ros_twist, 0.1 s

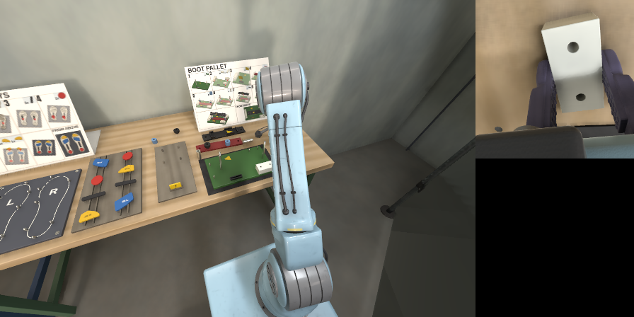R 568 -247 879, 2 -26 -96, -99 -10 1, 33. Camera 15 158 1448, 65 -23 -73, -34 -94 0

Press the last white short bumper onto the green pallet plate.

twist: {linear: {x: 0.000, y: 0.000, z: 0.000}, angular: {x: 0.00, y: 0.00, z: 0.00}}
gripper: {position: 0.000}
